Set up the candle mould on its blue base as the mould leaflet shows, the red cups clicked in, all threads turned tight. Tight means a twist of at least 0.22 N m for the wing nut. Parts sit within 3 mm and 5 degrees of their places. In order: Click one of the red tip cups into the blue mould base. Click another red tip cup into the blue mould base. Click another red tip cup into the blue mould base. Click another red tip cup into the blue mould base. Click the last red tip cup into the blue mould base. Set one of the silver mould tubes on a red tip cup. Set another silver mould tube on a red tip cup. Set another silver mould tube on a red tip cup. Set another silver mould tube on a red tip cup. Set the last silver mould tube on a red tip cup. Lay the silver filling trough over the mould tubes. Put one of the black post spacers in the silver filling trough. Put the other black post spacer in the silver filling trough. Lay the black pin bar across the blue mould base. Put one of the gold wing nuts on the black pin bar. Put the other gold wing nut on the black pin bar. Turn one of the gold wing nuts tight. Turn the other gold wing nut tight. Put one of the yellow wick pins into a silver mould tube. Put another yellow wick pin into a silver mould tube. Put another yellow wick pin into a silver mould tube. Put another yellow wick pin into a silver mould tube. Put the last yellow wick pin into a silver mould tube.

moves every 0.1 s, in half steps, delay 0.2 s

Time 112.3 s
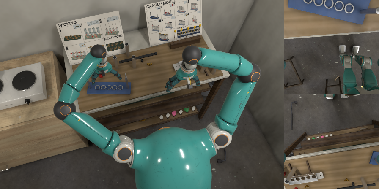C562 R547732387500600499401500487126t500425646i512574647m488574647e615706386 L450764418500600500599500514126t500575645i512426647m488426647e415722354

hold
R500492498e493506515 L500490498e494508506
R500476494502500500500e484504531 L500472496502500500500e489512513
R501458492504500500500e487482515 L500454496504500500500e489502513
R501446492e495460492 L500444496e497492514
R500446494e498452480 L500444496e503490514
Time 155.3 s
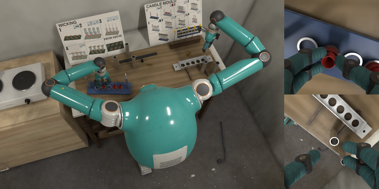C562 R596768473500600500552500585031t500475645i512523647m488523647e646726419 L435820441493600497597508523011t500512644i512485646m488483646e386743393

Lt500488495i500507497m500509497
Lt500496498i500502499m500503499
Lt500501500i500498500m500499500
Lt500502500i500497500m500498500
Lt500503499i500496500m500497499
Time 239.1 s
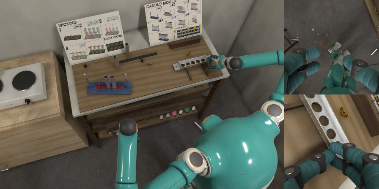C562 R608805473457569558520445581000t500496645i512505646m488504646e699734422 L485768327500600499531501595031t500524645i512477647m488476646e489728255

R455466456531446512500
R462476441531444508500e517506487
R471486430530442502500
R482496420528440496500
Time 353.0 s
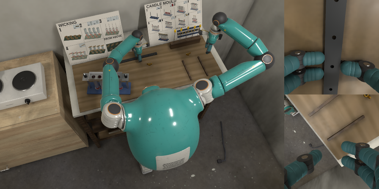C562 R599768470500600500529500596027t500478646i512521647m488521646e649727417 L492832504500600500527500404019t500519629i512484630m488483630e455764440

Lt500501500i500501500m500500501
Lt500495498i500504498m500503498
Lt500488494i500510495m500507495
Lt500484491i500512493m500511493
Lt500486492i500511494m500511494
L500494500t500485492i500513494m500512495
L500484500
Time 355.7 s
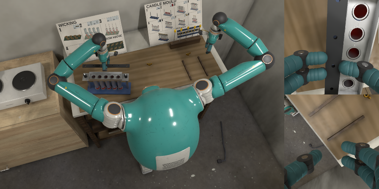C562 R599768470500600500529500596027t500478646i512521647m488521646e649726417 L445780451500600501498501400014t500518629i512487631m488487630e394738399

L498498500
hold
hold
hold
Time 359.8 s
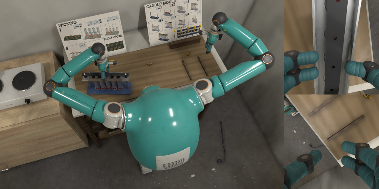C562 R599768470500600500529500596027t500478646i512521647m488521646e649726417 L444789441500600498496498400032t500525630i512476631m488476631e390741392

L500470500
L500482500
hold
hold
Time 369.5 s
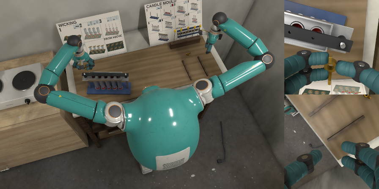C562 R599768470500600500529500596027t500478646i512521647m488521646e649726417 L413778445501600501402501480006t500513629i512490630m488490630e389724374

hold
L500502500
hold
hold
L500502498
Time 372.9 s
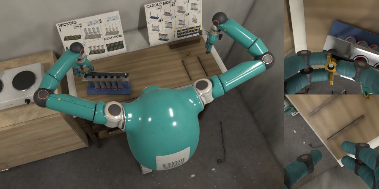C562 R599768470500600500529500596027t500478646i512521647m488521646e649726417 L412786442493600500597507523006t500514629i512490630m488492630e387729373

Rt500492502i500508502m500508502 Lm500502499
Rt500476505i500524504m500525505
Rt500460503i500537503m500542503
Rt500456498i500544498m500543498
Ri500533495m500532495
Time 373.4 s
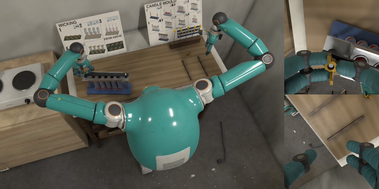C562 R599768470500600500529500596054t500464649i512535650m488535650e649726417 L412786442493600500597507523006t500514629i512490630m488491630e387729373

Rt500483496i500519496
Rm500507498
Rt500497499
Rt500503500i500496500m500496500 Li500505497
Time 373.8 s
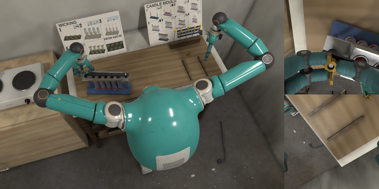C562 R599768470500600500529500596126t500426646i512574647m488573647e649726417 L412786442493600500597507523006t500514629i512490630m488491630e387729373

R498504506500498500500t500512500i500488500m500488500 Lt500496498
R495506512500496500500 Lt500495498m500503499
R495508514500496500500t500510499i500490499m500490499
R495508514500494500500t500507499i500490499m500490499
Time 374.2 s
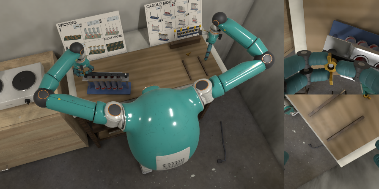C562 R599769471500600500528500596116t500432647i512566647m488566647e649727417 L412786442493600500597507523006t500514629i512490630m488491630e387729373

R493510515500494500500t500506500i500489500m500489500
R493512517500494500500t500506500i500488500m500488500
R490520523500490500500t500506500i500488499m500487499
R488528529500488500500t500507500i500488495m500488495
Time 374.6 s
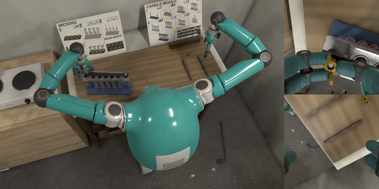C562 R597771474500600500524500597095t500442646i512554647m488554647e648728421 L412786442493600500597507523006t500513629i512490630m488492630e387729373

R488532531500488500500t500508499i500488489m500488489
R488532531502488498500t500508499i500487485m500487485
R486532531502488500500t500509497i500489489m500489489
R488534531500488500500t500509493i500489494m500490494
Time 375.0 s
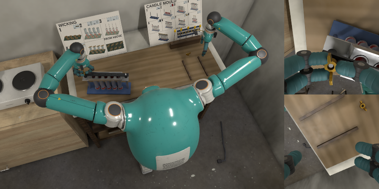C562 R595777480500600500515501599070t500450646i512538640m488537640e646730426 L412786442493600500597507523006t500513629i512490630m488492630e387729373

R490536529500490500500t500510489i500490498m500491498
R488538527500490500500t500513486i500494499m500494499
R488538527500490500500t500511490i500496499m500495499
R488538527502490500500t500508495i500498500m500498500
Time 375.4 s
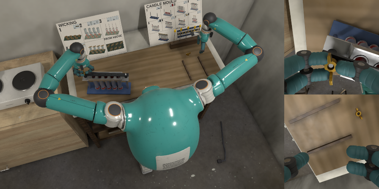C562 R592785487500600500507500600046t500462637i512525631m488525631e644734432 L412786442493600500597507523006t500513629i512490630m488492630e387729373

R490538527502490500500t500506499
R490538527500490500500t500505500
R488538527500490500500t500505500
R488538527502490500500t500506499i500498499m500498499
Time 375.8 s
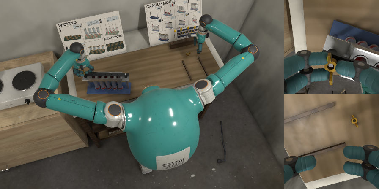C562 R590793492500600500499500600032t500473630i512522631m488522631e642738438 L412786442493600500597507523006t500513629i512490630m488492630e387729373

R488540527502490500500t500502500i500500499m500499500
R490540527500490500500i500501500
R490540525500490498500i500501500 Lt500497498m500502499
R490540523502492498500 Lt500496498
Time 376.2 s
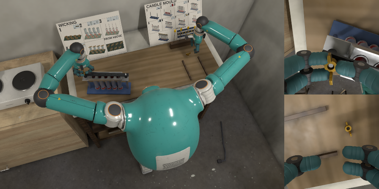C562 R587802498499600500491500600026t500478629i512521630m488521630e639743443 L412786442493600500597507523006t500513629i512490630m488492630e387729373

R490540521502492500500 Li500506497
R492538519500492500500
R492538521500492500500
R492538519500492500500 Lt500497500i500504498m500501500
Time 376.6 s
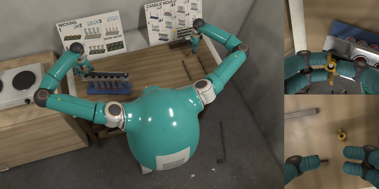C562 R585810503500600500485500599028t500477630i512522630m488522631e635748447 L412786442493600500597507523006t500513629i512490630m488492630e387729373

R495532514500494500500
R495522508 Lt500497499i500505498m500502499
R498516504502498500500 Lt500496498
R498514502 Lt500495498i500506497
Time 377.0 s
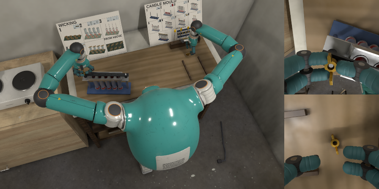C562 R584818507500600499480501598028t500477630i512522630m488522631e632752450 L412786442493600500597507523006t500514630i512490630m488491630e387729373

R500514502e498498502
R500514502
hold
hold
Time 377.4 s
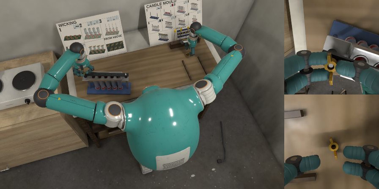C562 R584821507500600500479500598028t500477630i512522630m488522631e632753451 L412786442493600500597507523006t500513629i512490630m488491630e387729373

hold
R500512502
R500526502
R500536500
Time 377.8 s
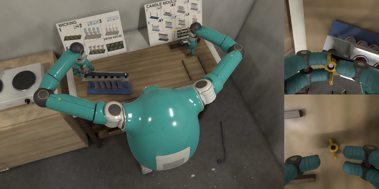C562 R584822507500600500479500598028t500477630i512522630m488522631e632753451 L412786442493600500597507523006t500513629i512490630m488491630e387729373

R502538500
R500536500
R498528500
R500516500
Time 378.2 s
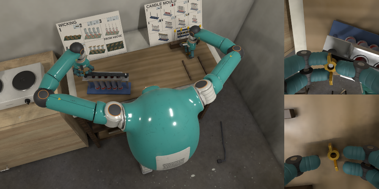C562 R584830508500600500479500598028t500477630i512522630m488521631e631756451 L412786442493600500597507523006t500513629i512490630m488491630e387729373

Rm500501500
Lt500496498i500505497
Li500506497
Rt500504501i500496501m500497501
Rm500496501
Ri500496501
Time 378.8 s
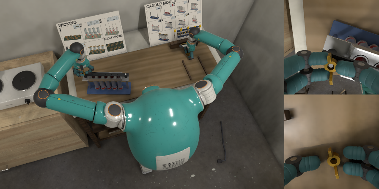C562 R584832507500600500479500598027t500477629i512522630m488522630e631758451 L412786442493600500597507523006t500513629i512490630m488491630e387729373

Rt500503500i500495500m500495500
Ri500495500m500495500
Ri500495500m500495500
Rt500502501i500496501m500496501
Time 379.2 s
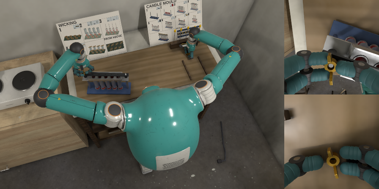C562 R584832508500600500479500598019t500481629i512517630m488517630e631758452 L412787442493600500597507523006t500513629i512490630m488491630e387729373

Rt500503501i500496501m500496501
Rt500503501i500496501m500496501
Rt500504501i500495500m500495500
Rt500501501i500495500m500495500
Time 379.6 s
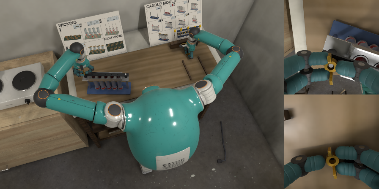C562 R584832508500600501479499598011t500484629i512512630m488512630e631758451 L412786442493600500597507523006t500513629i512490630m488492630e387729373

Ri500499500m500499500
Rt500501499i500499499m500499499
Rt500504498i500498498m500498498
Rt500504498i500497498
R500498498t500505498i500496498m500496498
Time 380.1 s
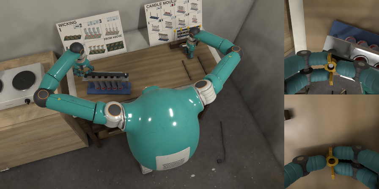C562 R584832508500600500479500598008t500485629i512510631m488510630e631758451 L412787442493600500597507523006t500513629i512490630m488491630e387729373

R500488498i500496499m500497499
R498480500500498500500
R492472497500496500500
R475450484500492500500 Li500505497
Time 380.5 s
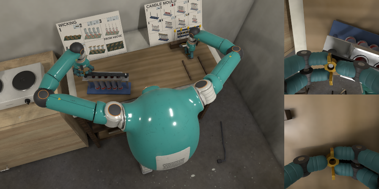C562 R584831507500600500479500598006t500486628i512510630m488509630e631758451 L412786442493600500597507523006t500513629i512490630m488491630e387729373

R452426470500486500500i500495498m500495499 Lt500497499m500501500
R427426454498478500500
R410444443498474500500
R402456438500472500500
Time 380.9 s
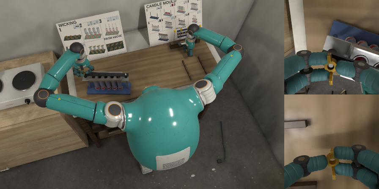C562 R578820504500600501473499596006t500486628i512510630m488510630e631753451 L412786442493600500597507523006t500513629i512490630m488491630e387729373

R400460438500472500500
R399460438498472500500e447490536 Lm500502499
R399462436498472500500
R401462436498472500500 Li500504498
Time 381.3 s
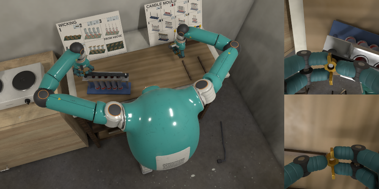C562 R558809491500600501454499589006t500486629i512509631m488509631e624751457 L412786442493600500597507523006t500514629i512490630m488491630e387729373

R401462436498472500500
R400460438500472500500 Li500505498
R400460438500472500500 Li500505497
R400460438498472502500 Lt500496498i500506497
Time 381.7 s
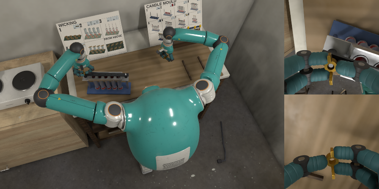C562 R536800478500600500436500577006t500486629i512509631m488509631e609749465 L412786442493600500597507523006t500514629i512490630m488491630e387729373

R399462438498472502500
R400462438500472500500e393472512
R400460438500472500500e390468501 Li500505497
R401460436500472500500e390468493 Lt500497499
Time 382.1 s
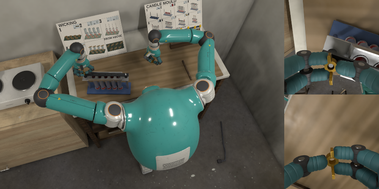C562 R514791464500600500421500561006t500486629i512509631m488509631e588746471 L412786442493600500597507523006t500513629i512490630m488491630e387729373

R401462436500472502500e395450482
R404468440500472500500e402450474 Li500504498
R414472447500474502500e410466471 Li500505498
R437490461500482502500 Li500504498m500501500
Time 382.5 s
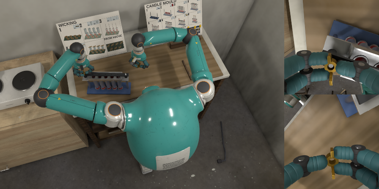C562 R493783450500600500410500543006t500486629i512509631m488509631e564737469 L412787442493600500597507523006t500513629i512490630m488491630e387729373

R462504477500488502500
R483508489 Li500505497m500502499
R494504496 Lt500496498
Lt500495498
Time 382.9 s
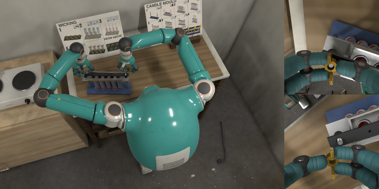C562 R479780442500600500404500530006t500486629i512509631m488509631e549733464 L412786442493600500597507523006t500514629i512490630m488491630e387729373

Rt500504499m500496497 Lt500496498
Lt500497499i500504498m500501500
hold
R498500500
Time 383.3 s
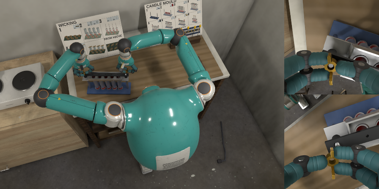C562 R478781441500600500404500529006t500486629i512509631m488509631e548733464 L412786442493600500597507523006t500513629i512490630m488491630e387729373

R490506497498500502500 Li500505498m500502499
R484512495498500504500 Lt500496499
R486516495 Lt500497499
R492514497500500502500
